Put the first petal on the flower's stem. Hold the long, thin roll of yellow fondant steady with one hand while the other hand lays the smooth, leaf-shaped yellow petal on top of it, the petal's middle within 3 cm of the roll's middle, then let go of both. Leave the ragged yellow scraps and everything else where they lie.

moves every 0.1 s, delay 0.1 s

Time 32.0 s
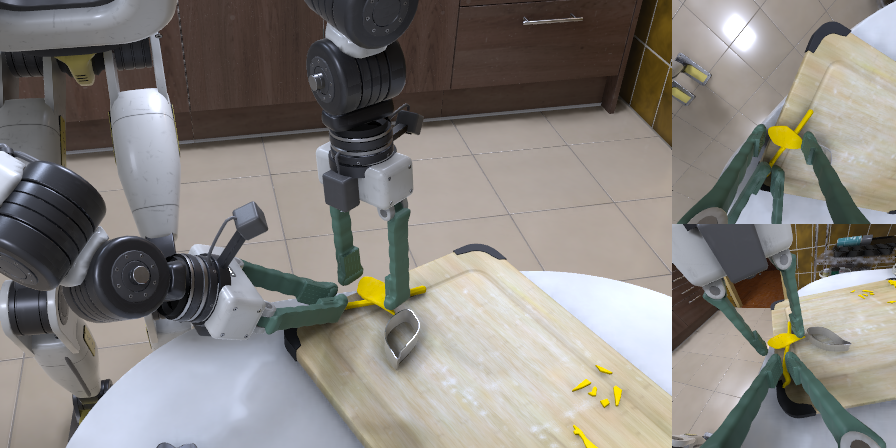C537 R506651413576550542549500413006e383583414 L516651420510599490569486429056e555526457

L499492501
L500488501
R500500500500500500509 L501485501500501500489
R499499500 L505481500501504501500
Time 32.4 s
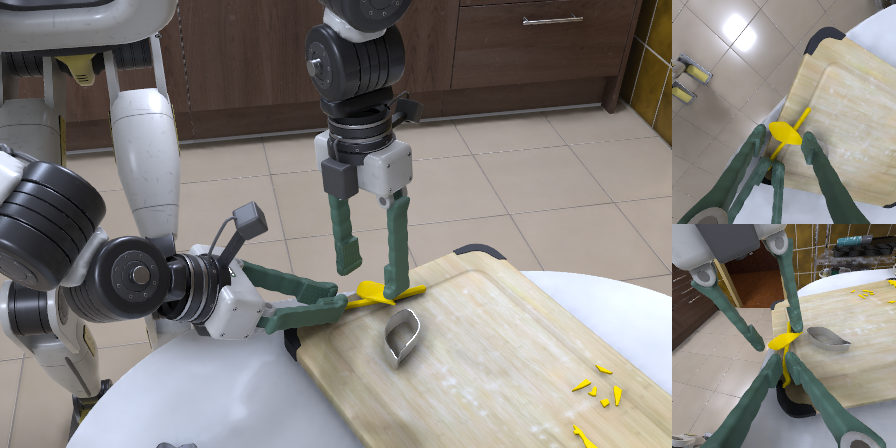C537 R506651413576550542549500413006e383583414 L516647420510599490569486429056e555523459

R499498500500500500513 L511479501502507502477
R499496500 L520481502504512503500
R499495500 L526485503506516503476
R498493498 L528487503506517503500
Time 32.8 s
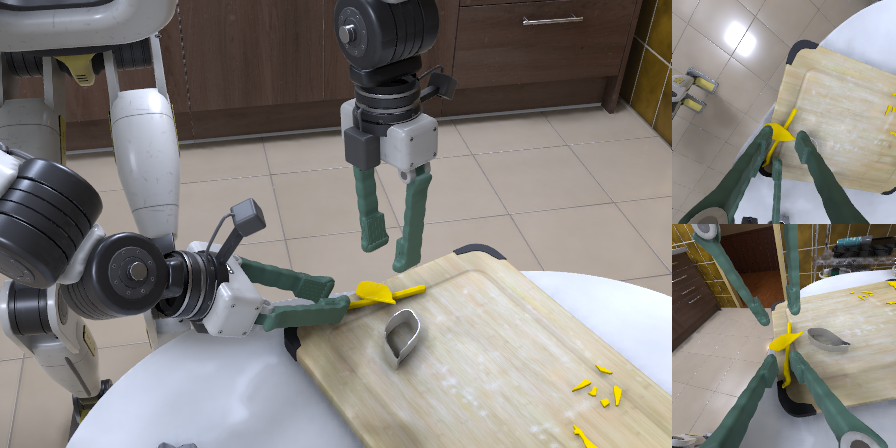C537 R506650413576550542548500413019e382583413 L522639420505600493559491420029e559519466

R495488497500500500508 L526489503505516503500e511500520
R490479494 L519491502504512503500e507501513
R484471491500500500510 L512495501503508502500
R475465487 L505498500
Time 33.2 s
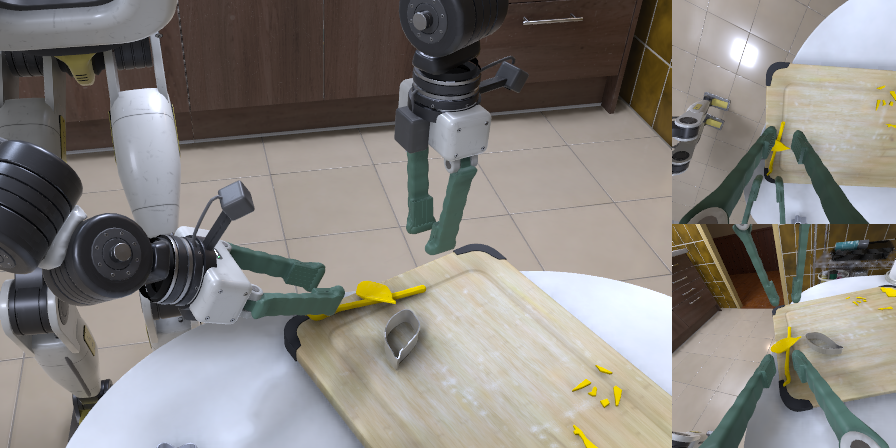C537 R503643411576550542548500412029e378581410 L532635422500600500542500409024e564518475

R470461483500499500506
R469461483
R473465485
R482477490
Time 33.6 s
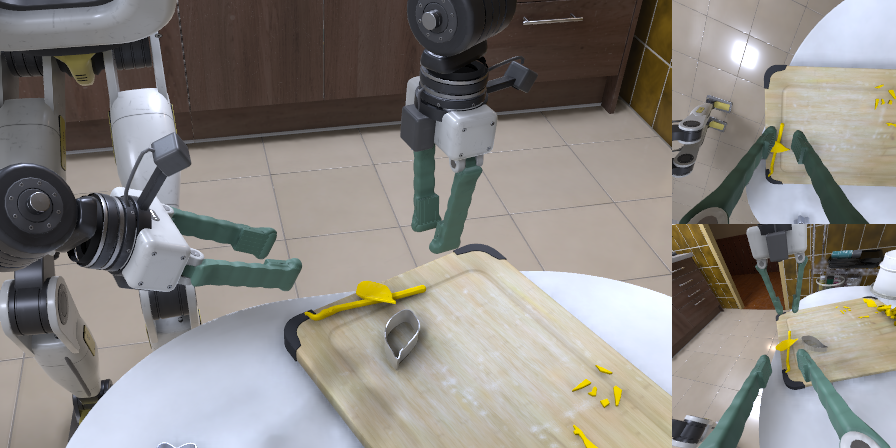C537 R490627404576550542548500413040e364574401 L533634422499600500540500408024e564517475

R491489496 L500500500
R498496499
hold
hold
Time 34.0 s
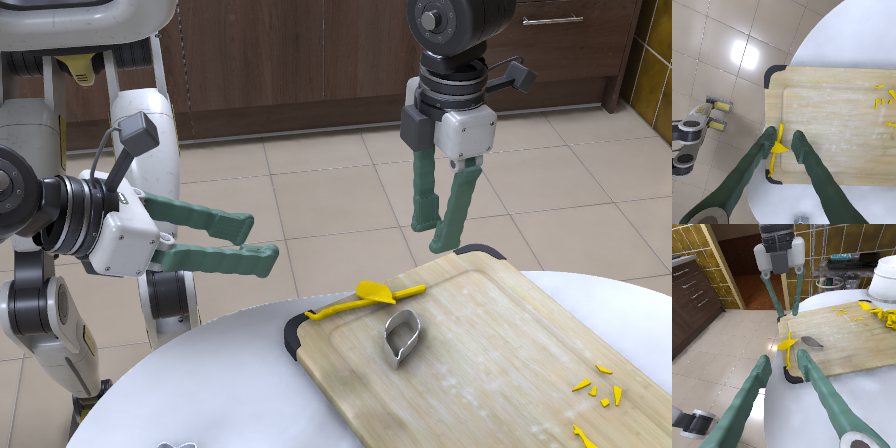C537 R487622402576550542549500413040e358571399 L533634422500600500540500408024e564517475

hold
L498506499500501500500
R500500500 L494514498
L490525497500502500500
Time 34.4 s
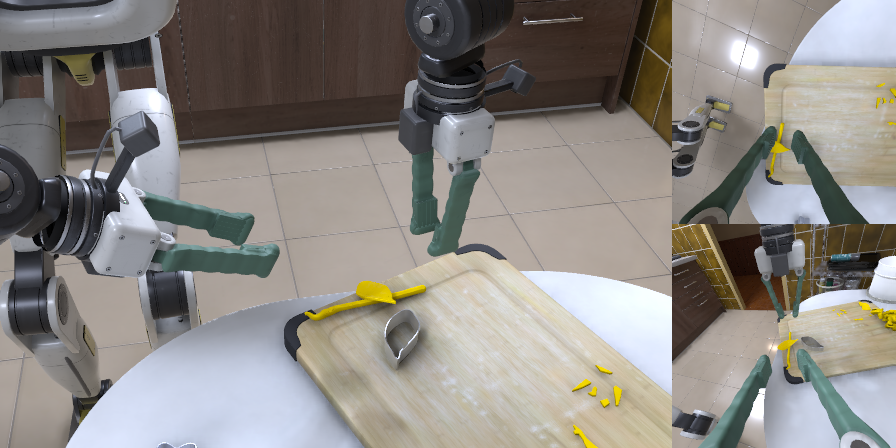C537 R487622402575550542549500413040e359571399 L532636421500600500539500408024e564518475

L487531495500503500500
L489530496500503500500
L493525497
L496518499
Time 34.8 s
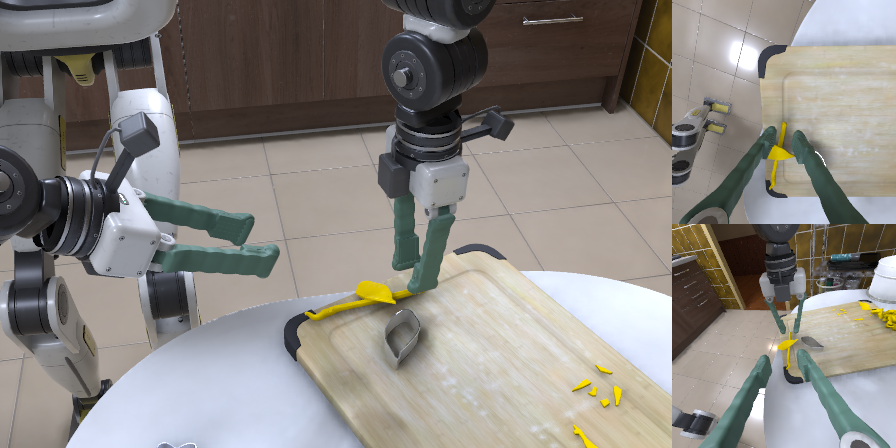C537 R487622402575550542549500413040e359571399 L527648420500600501536501407024e561523467

L499512500
L500506500
hold
L500500500
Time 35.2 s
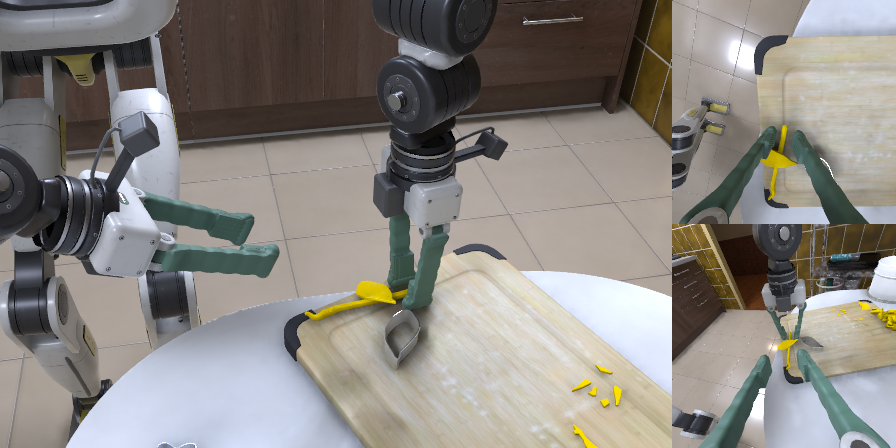C537 R487622402576550542549500413040e358571399 L527653419500600500536500407024e560526464

hold
hold
L500500500500500500493
L500501500
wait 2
L500500500500500500492
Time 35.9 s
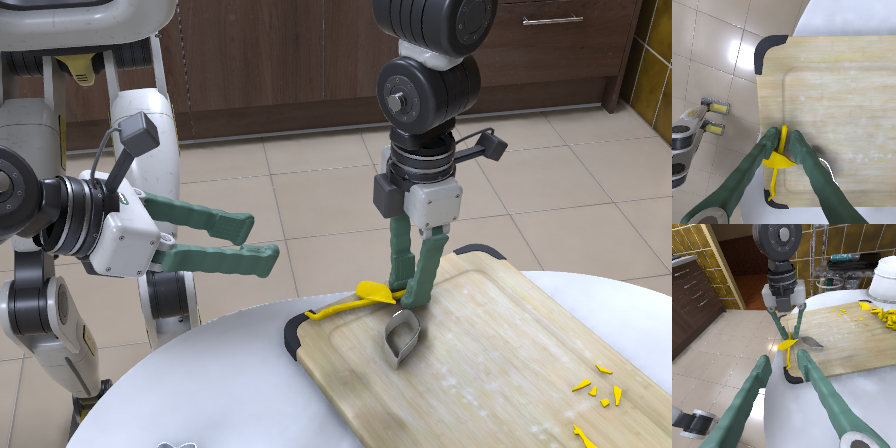C537 R487622402575550542549500413040e358571399 L527653419500600500536500407017e560526464

L500501500
L500501500500500500497
L500501500
L500501500500500500497
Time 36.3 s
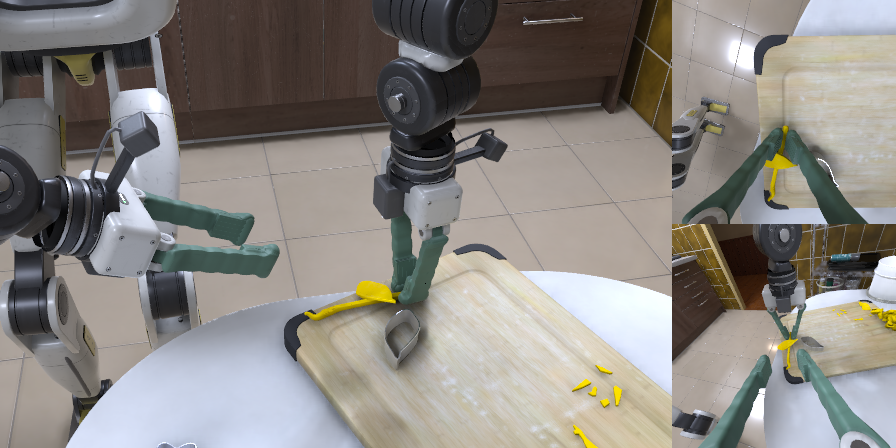C537 R487622402575550542549500413040e358571399 L527653419500600500536500407005e560526464

hold
L500500500500500500505
hold
L500501500500500500505
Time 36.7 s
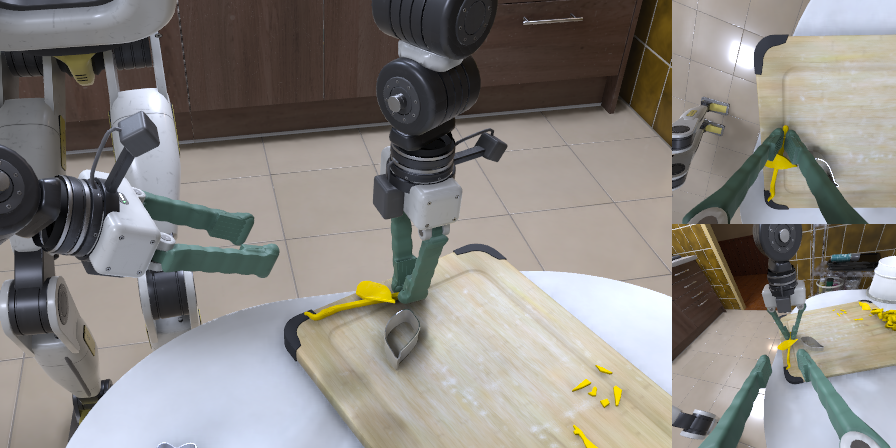C537 R487622402575550542549500413040e358571399 L527653419500600500536500407002e560526464

hold
L503500501
L506499502
L511499504500499500497
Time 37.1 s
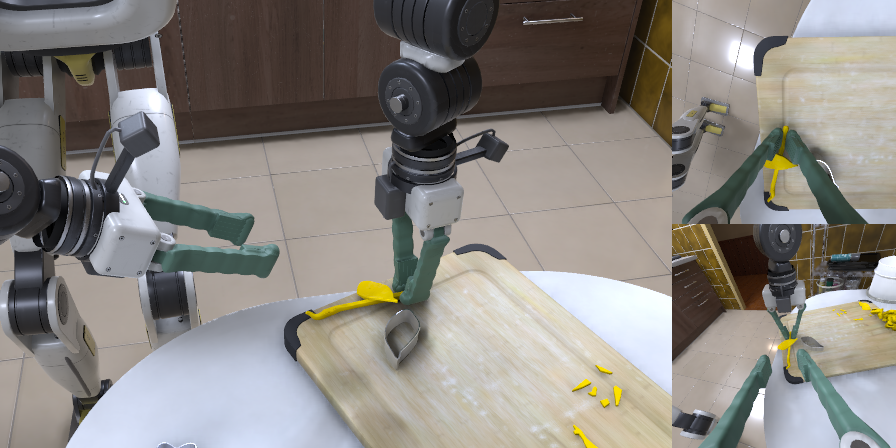C537 R487622402575550542549500413040e359571399 L528653420500600500536500407005e560526464

L516500506500497500500
L518500507500496500500
L518500508500495500505
L514500507500495500500
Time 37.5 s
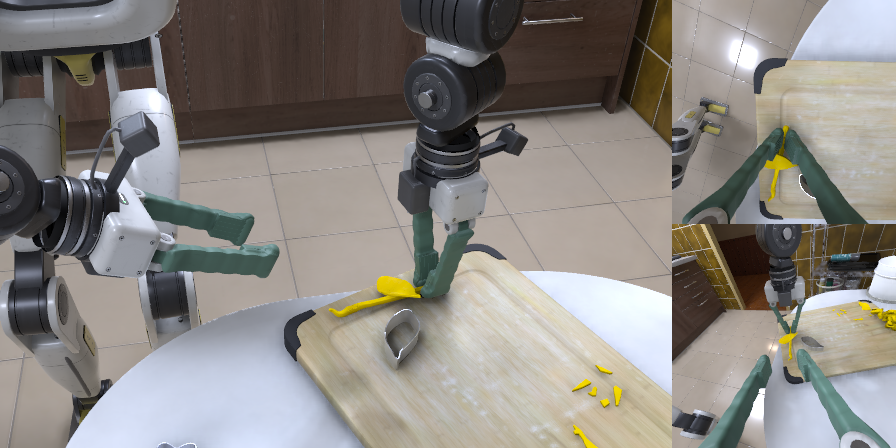C537 R487622402576550542549500413040e358571399 L534653422500600500540500408003e563527469

L508500504
L503500501500499499500
L501500500500499499497
hold
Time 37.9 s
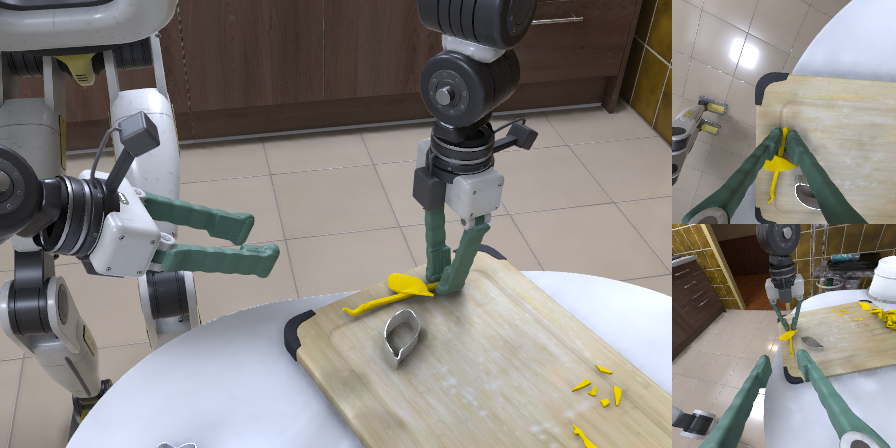C537 R487622402575550542549500413040e358571399 L537653424500600500544500410006e565527472

hold
hold
hold
L505500502
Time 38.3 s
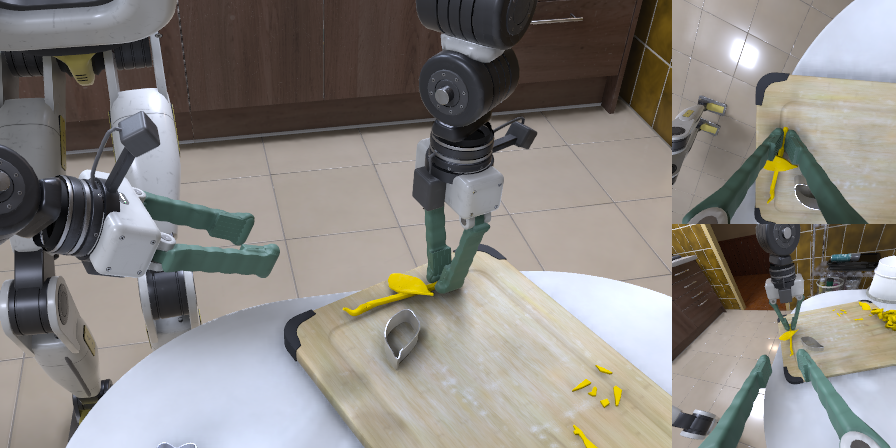C537 R487622402575550542549500413040e359571399 L537653424500600500544500410003e565527472

L511500506500499500510
L518500510500498500500
L523501512500498500500e512505523
L524501513500498500497
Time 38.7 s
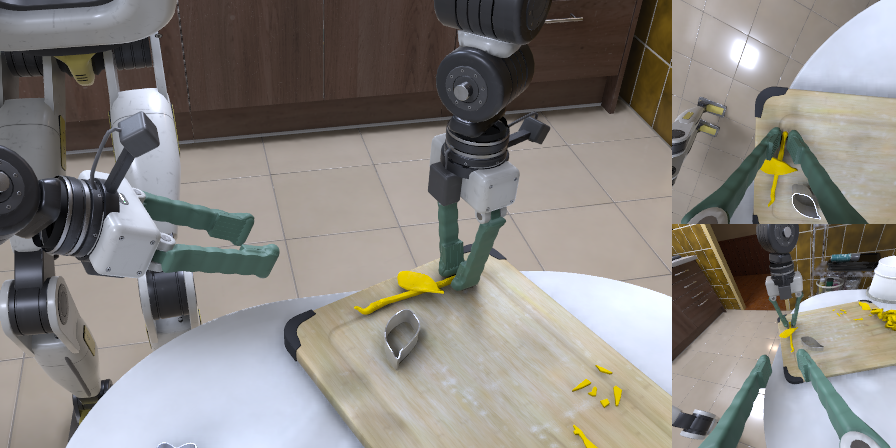C537 R487622402576550542549500413040e358571399 L543653427500600500546500411013e567527476

L522500512
L516500509500499500500
L509500505
L504500503
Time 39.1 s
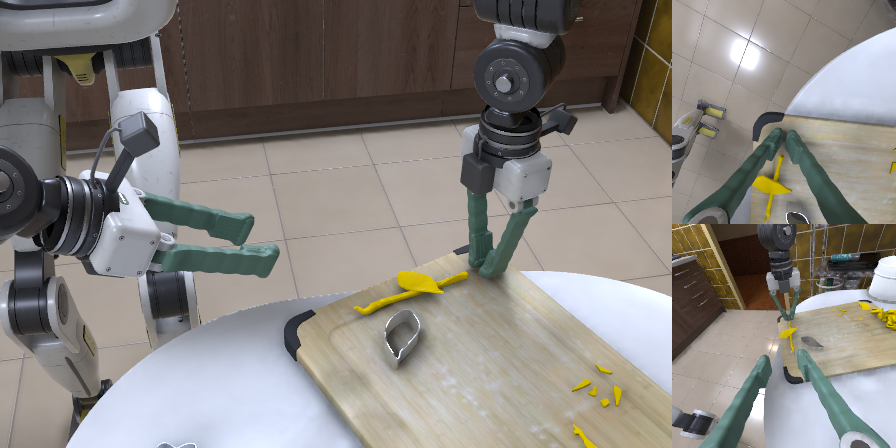C537 R487622402576550542549500413040e358571399 L551653431500600500547500412005e571529485

hold
hold
hold
hold
L494496496
